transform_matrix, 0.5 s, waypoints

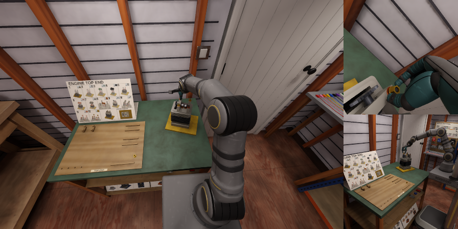R 599 61 229, 2 0 -100, 100 -4 2, 9, tips 13 25 104, 14 53 105, 5 38 58. Base. Camera 17 154 746, 65 -4 -76, -6 -100 0
matrix: 0.038 0.999 0.023 0.599 0.999 -0.038 -0.002 0.061 -0.001 0.024 -1.000 0.229; gripper: 0.009; thumb: 0.013 0.025 0.104; index: 0.014 0.053 0.105; middle: 0.005 0.038 0.058
base: 0.000 0.000 0.000

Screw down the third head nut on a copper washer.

matrix: 0.038 0.999 0.024 0.599 0.999 -0.038 -0.001 0.061 0.000 0.024 -1.000 0.229; gripper: 0.000; thumb: 0.009 0.038 0.103; index: 0.019 0.039 0.103; middle: 0.005 0.038 0.057
